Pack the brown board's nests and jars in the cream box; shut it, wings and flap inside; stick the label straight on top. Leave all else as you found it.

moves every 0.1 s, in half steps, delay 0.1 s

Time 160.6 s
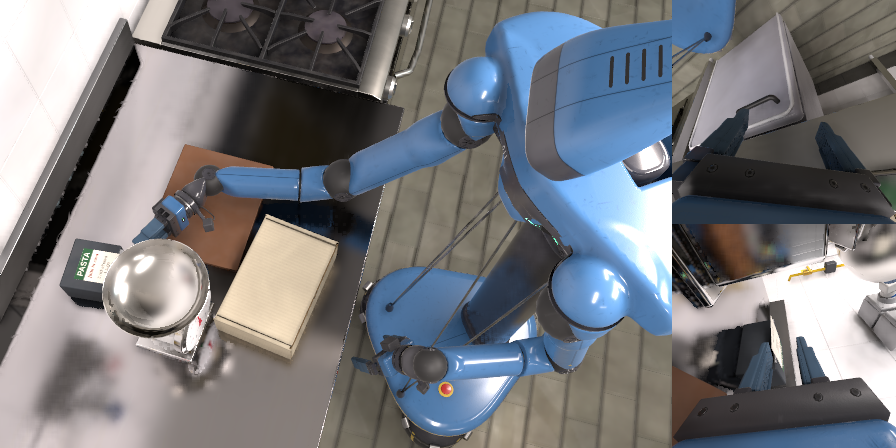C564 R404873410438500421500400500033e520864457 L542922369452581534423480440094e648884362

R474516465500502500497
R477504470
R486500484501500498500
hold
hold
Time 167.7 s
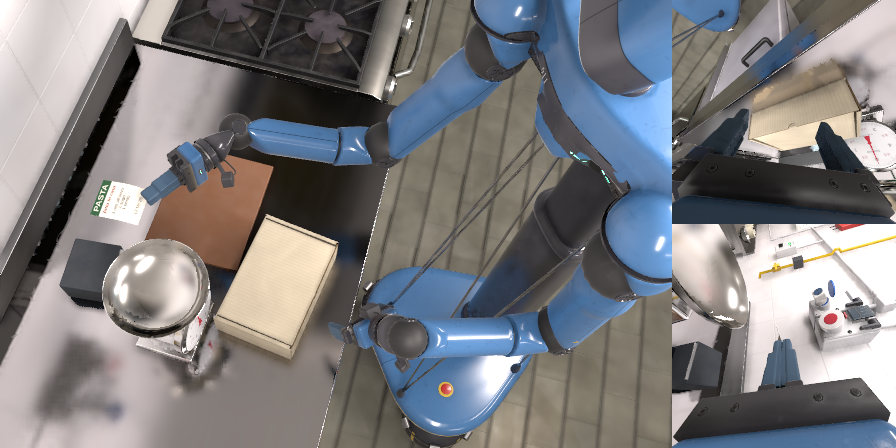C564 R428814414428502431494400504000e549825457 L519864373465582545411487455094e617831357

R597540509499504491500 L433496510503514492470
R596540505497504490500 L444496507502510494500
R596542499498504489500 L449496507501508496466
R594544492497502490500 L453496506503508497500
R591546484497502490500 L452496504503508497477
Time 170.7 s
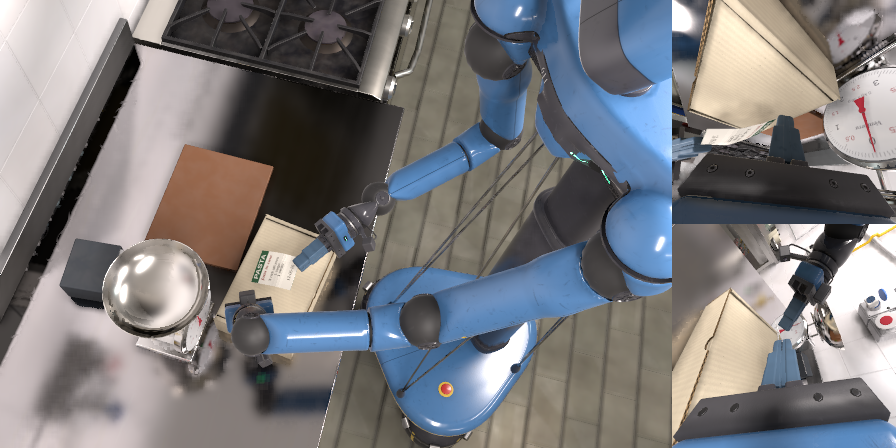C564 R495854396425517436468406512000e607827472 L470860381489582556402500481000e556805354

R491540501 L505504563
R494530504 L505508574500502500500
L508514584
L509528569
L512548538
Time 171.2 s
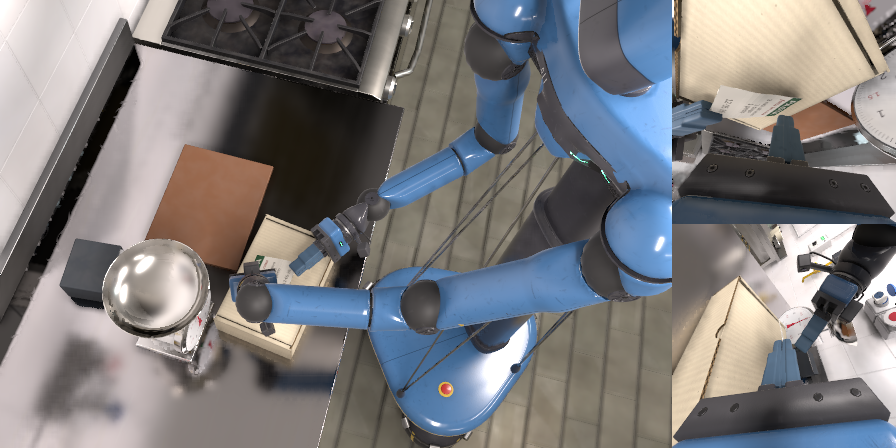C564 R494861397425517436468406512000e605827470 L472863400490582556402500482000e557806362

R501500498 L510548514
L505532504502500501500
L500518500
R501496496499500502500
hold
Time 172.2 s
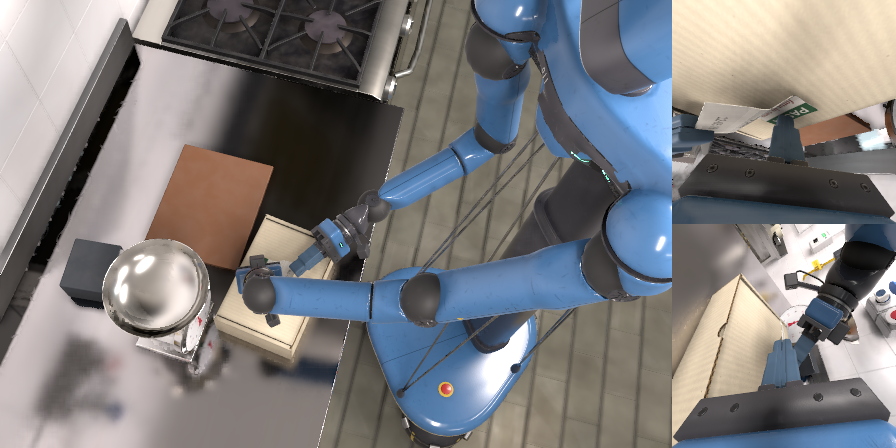C564 R494862397424518437467406512000e605827471 L473871403490581557402500482000e557805363

hold
hold
hold
R500494500
hold
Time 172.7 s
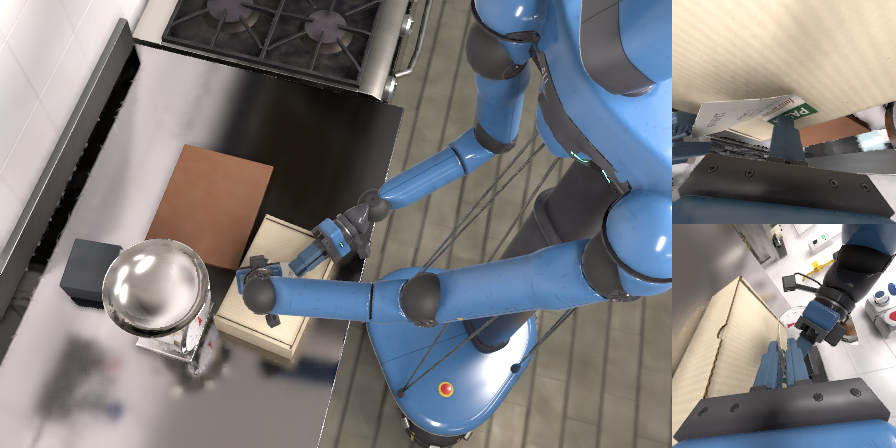C564 R494861397425518436468406512012e605827471 L473871403489582557402500482000e557805363

R507498509
R521494525
R534498536501500498500
R541510538505500493500
R544526537510500489500
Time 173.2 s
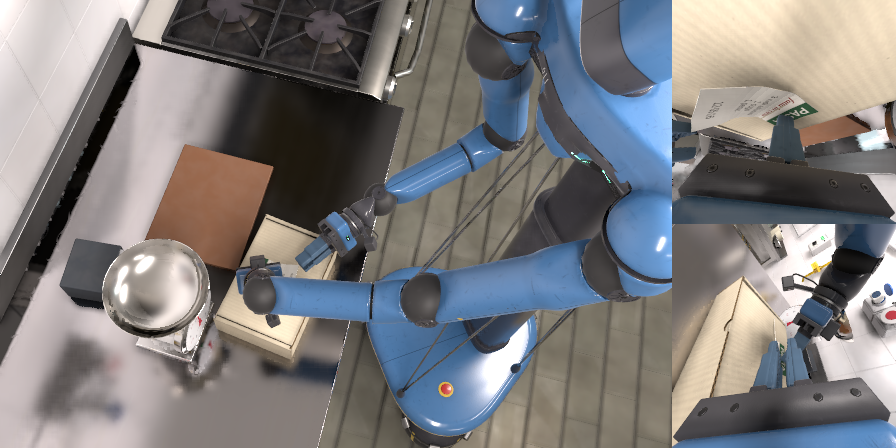C564 R500861402425519436467406511012e614824473 L473871403489582557402500482000e557805363

R542540532514500486500
R530542522511500487500
R513534511
R501522504 L511508498
R497510501 L529506489
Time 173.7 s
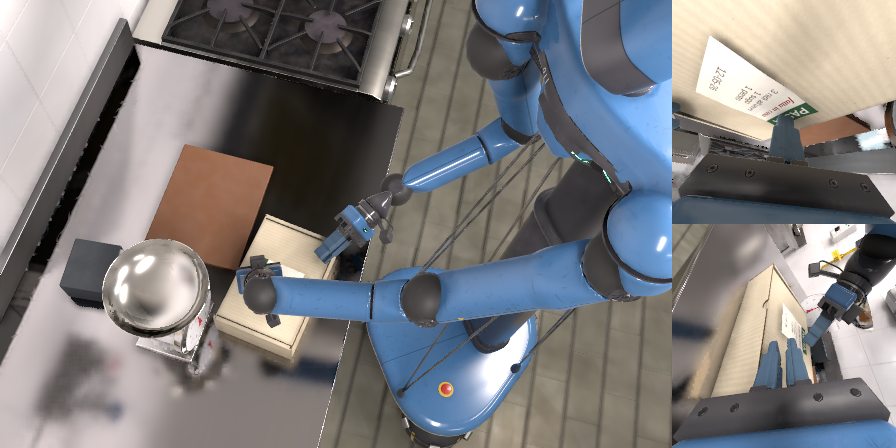C564 R508870408427531438458409504012e619822474 L474871403489582557402499482000e558806363

L552506480
L569506474
L572506471
L566506475
L556506480
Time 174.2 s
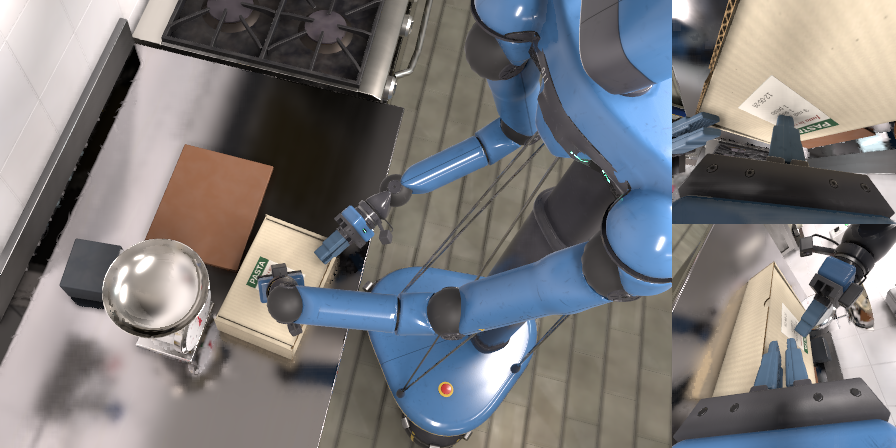C564 R508870408427530438459409504012e619822474 L488872398488581557402499481000e576820360

L542506483
L529504489
L515504495
hold
hold
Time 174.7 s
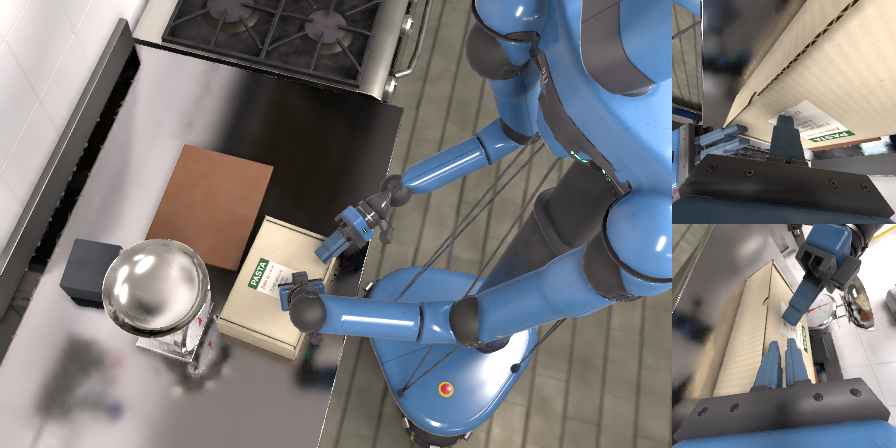C564 R508870408427530438459409504012e619822474 L496872395489582557402499482000e582823359

R499488502501500496503 L501484496
R502468505501500496520 L501464492499500497517
R512454513505500493500 L492450480
R522452521510500491529 L489448464500500500535
R527456527510500489500 L488450455
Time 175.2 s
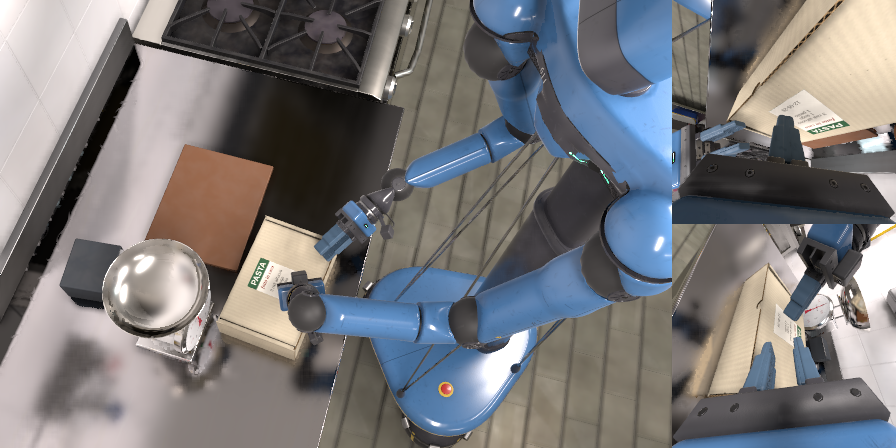C564 R510863411429535439455411501039e624819474 L495864391490582556402500482002e581822357

R527460527510500489521 L489454454500500500540
R525462526510502489500 L486456450500500500529
R525462526511500487516 L485458452500500500532
R523466523509500488500 L487460455
R519472519507500492500 L487458455500500500514
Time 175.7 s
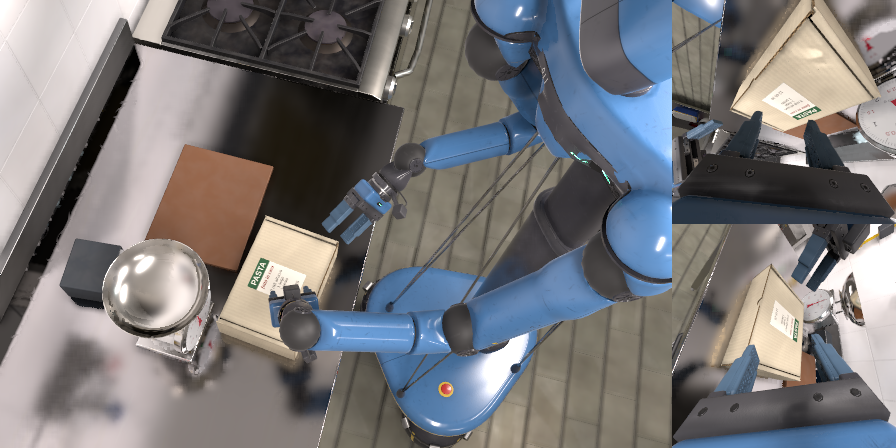C564 R517852418434549444445417493080e634814471 L492852378489582557402500481070e575819352

R510484512504500495500 L488464462
L491474471
L497488484
hold
hold
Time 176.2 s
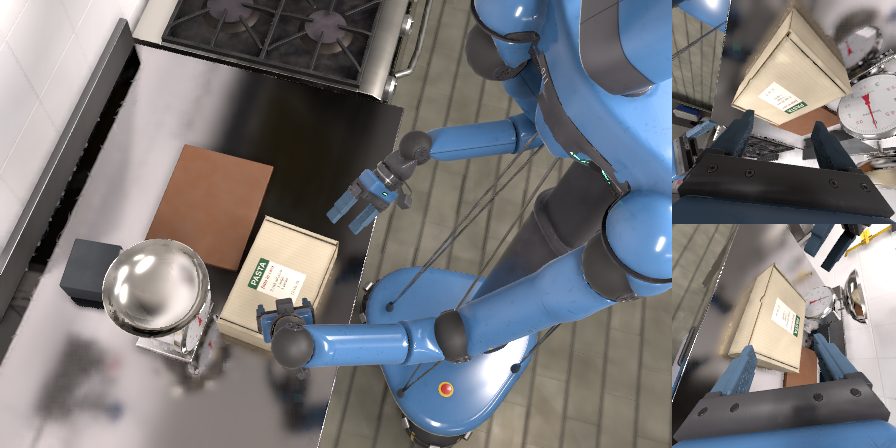C564 R519849420435553445442419491080e635813470 L489844370489582557402500481080e572817349

R500500500
hold
hold
hold
hold
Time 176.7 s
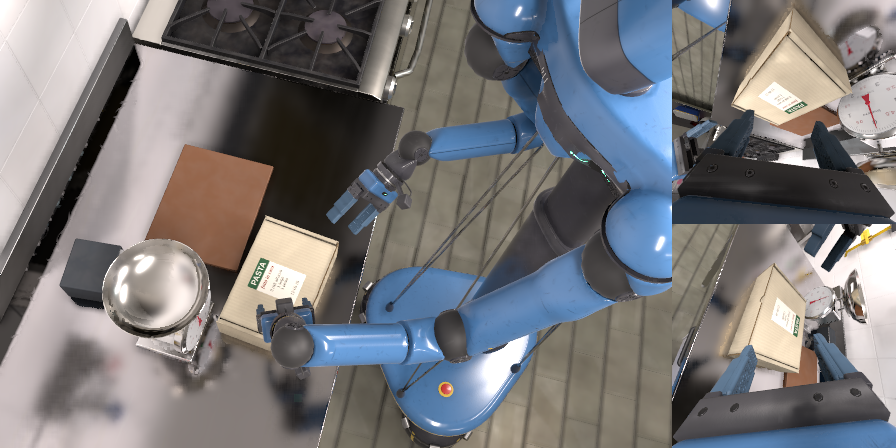C564 R519849420435553445442419491080e635813470 L489845370489582557402500481080e572817349

hold
hold
hold
hold
hold
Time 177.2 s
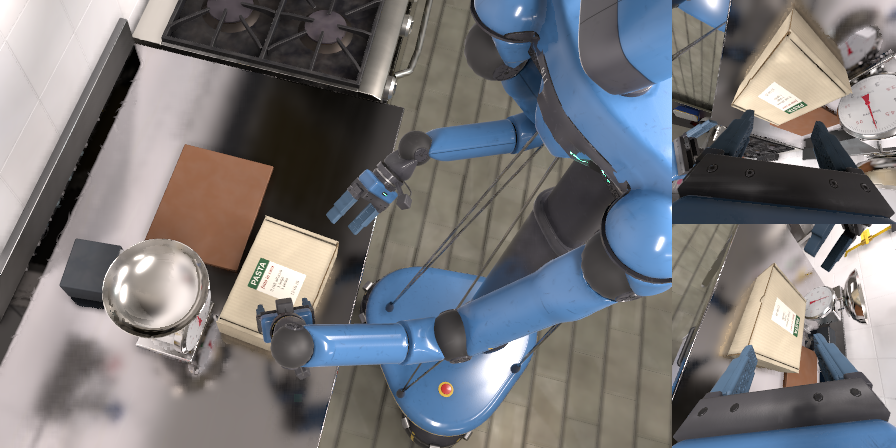C564 R519849420435553445442419491080e635813470 L489845370489582557402500481080e572817349

done
